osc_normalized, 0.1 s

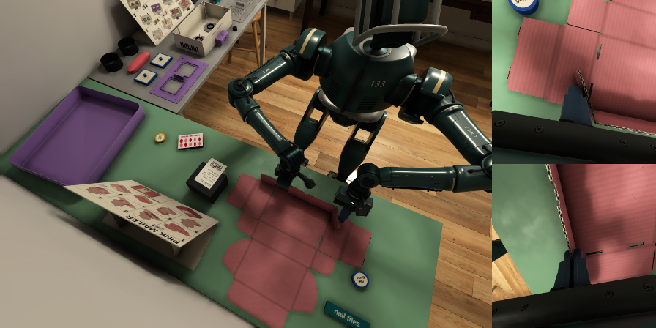R 472 -58 839, 0 0 -100, 100 8 0, 3. L 482 175 835, 42 6 -90, 8 -100 -2, 0. Base. Camera 849 40 1720, -38 -28 -88, -53 85 -4

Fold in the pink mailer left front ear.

[0.000, 0.000, 0.000, 0.000, 0.000, 0.000, 1.00, 0.040, -0.073, 0.001, 0.000, 0.000, 0.000, 0.99, 0.000, 0.000, 0.000]
